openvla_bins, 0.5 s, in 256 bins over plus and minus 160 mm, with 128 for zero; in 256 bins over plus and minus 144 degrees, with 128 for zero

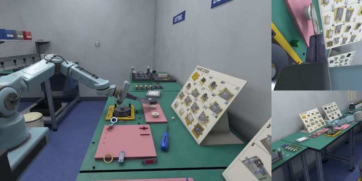R -7 43 948, 93 31 17, 35 -91 -24, 0. Base. Camera 1219, 0 -96 -29

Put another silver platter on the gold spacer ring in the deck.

48 145 122 129 133 119 0 128 128 128
